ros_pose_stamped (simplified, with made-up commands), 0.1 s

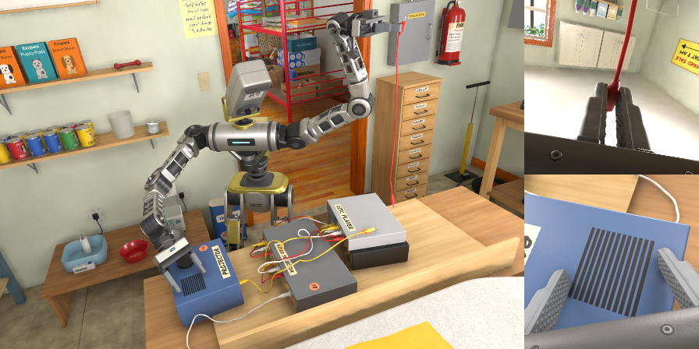R 657 -52 119, 34 60 -72, 86 -51 -3, 87. L 268 563 763, 57 82 -5, -82 57 0, 10. Base. Camera 1393 415 897, -86 -23 -47, -20 97 -10
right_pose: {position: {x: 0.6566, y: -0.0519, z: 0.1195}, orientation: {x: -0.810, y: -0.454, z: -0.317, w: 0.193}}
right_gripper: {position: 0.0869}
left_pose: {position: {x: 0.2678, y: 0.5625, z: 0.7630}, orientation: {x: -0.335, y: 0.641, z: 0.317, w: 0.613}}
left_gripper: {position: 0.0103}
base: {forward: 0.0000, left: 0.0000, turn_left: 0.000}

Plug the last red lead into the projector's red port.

right_pose: {position: {x: 0.6534, y: -0.0542, z: 0.0990}, orientation: {x: -0.812, y: -0.468, z: -0.303, w: 0.175}}
right_gripper: {position: 0.0876}
left_pose: {position: {x: 0.2737, y: 0.5448, z: 0.7621}, orientation: {x: -0.302, y: 0.657, z: 0.292, w: 0.626}}
left_gripper: {position: 0.0000}
